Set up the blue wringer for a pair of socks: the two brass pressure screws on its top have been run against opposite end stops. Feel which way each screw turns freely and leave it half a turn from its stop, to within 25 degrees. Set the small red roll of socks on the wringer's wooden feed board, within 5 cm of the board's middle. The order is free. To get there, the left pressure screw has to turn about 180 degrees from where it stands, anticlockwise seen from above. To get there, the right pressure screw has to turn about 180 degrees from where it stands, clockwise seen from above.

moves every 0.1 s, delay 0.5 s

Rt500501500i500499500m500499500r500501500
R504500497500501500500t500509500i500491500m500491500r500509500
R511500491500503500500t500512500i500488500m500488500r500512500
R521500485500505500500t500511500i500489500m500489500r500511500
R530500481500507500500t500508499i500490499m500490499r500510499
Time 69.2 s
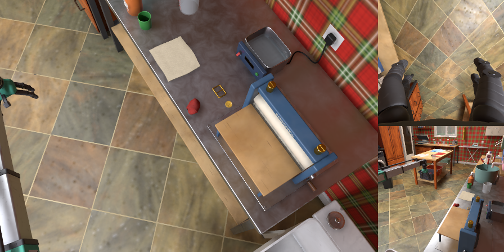C569 R330801393500600500415500447126t518426647i518574647m482574647r482426647e339739369

R540500479500509500500t500506500i500489500m500489500r500511500
R549500479500511500500t500505500i500489500m500489500r500511500
R553500481500511500500t500506500i500495500m500495500r500505500
R555500485500510500500t500507500i500496500m500496500r500504500
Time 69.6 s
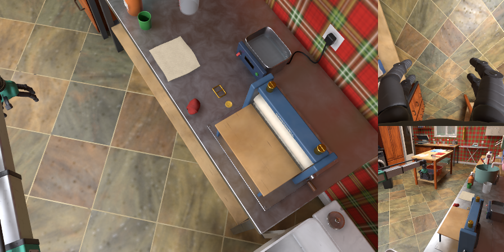C569 R335801389500600500413500451108t518438647i518562647m482562647r482438647e343739365

R557500489500510500500t500508500i500496500m500496500r500504500
R557500492500510499500t500499500i500494500m500494500r500506500
R557500494499509499500t500504500i500486499m500486499r500514499
R557500496499509500500t500500499i500499500m500499500r500501500
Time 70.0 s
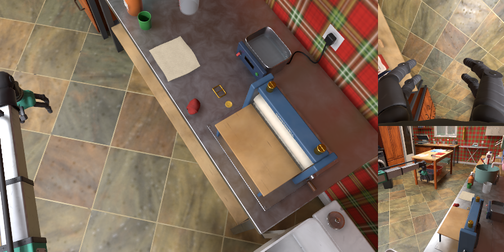C569 R355801380500600500406500465089t518445647i518551647m482551647r482449647e362739355

R558500499500509500500t500507500i500494500m500494500r500506500
R558500500500508499500t500501500i500506500m500506500r500494500
R557500502500508499500i500505500m500505500r500495500
R557500504500508500500
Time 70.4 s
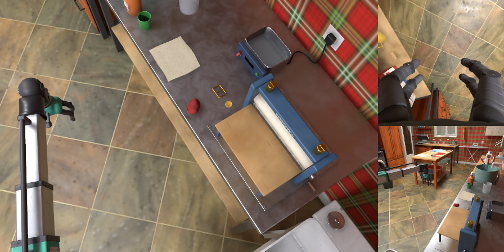C569 R381801375500600500402500480078t518450647i518544647m482544647r482456647e385739351

R558500505500508500500
R558500506500508499500
R557500507500507499500
R557500508500507499500
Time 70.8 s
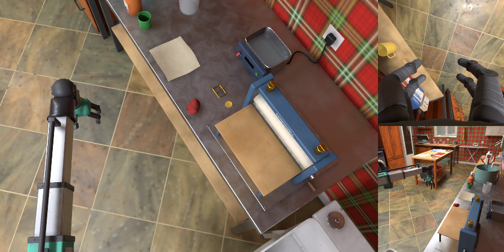C569 R407801375500600500400500493075t518454647i518544647m482544647r482456647e408739350

R557500509500508499500
R557500510500508500500
R557500511500508500500
R556500512500507499500
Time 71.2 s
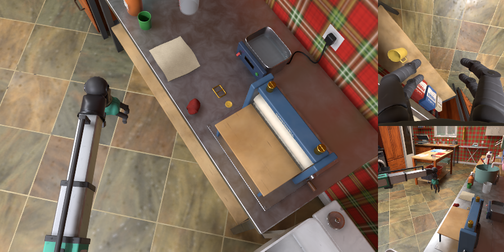C569 R433801378499600500400499505078t518453647i518547647m482547647r482453647e430739353

R556500513500507499500
R556500513500508500500
R555500514500509500500
R555500515500509499500
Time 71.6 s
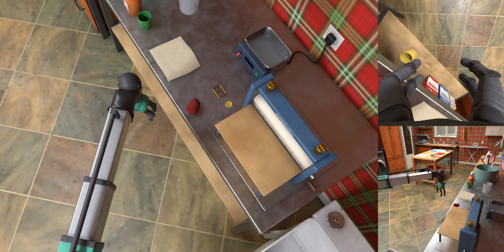C569 R458801382499600500401499517078t518453647i518547647m482547647r482453647e453739358

R551500515500508499500
R543500513500508500500
R532500510501507500500
R522500507501504499500
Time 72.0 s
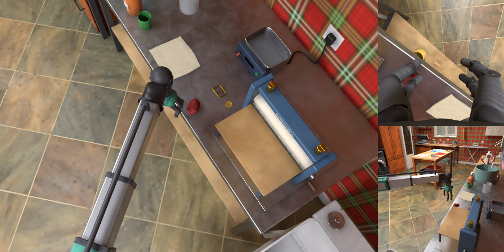C569 R484801388499600500404499529078t518453647i518547647m482547647r482453647e476739364

R512500504500502499500
R505500502
hold
hold
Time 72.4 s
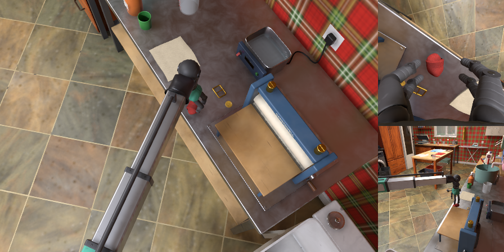C569 R503801393499600500409499540078t518453647i518547647m482547647r482453647e494739370

hold
hold
R500501500
R500506500e500506500
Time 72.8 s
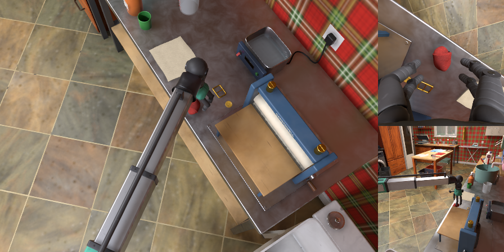C569 R506801394500600500409500542078t518453647i518547647m482547647r482453647e496739372

R500514500e500514500
R500521500e500519500
R500524500e500522500
R500522500e500522500
R500517500e500517500
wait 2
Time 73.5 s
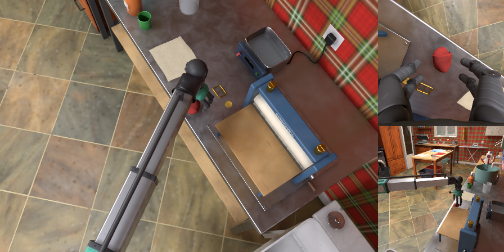C569 R506805394500600500409500542078t518453647i518547647m482547647r482453647e496745371

hold
hold
hold
Rt500509500i500492500m500492500r500508500
